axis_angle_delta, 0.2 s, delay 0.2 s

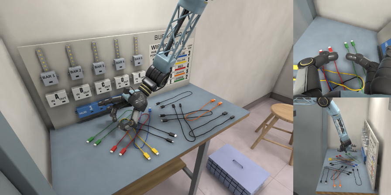R 653 398 86, -25 76 -60, 91 39 12, 20, tips 0 -23 158, 30 125 157, 0 20 160, -30 124 157. Camera 146 392 505, 83 -22 -51, -27 -96 -3

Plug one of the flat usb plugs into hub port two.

position: 1.2 5.8 -2.7; rotation: -0.40 -0.45 0.80 4.5; gripper: 2.0; thumb: 0.0 0.0 0.0; index: 0.0 0.0 0.0; middle: 0.0 0.1 0.0; ring: 0.0 0.0 0.0
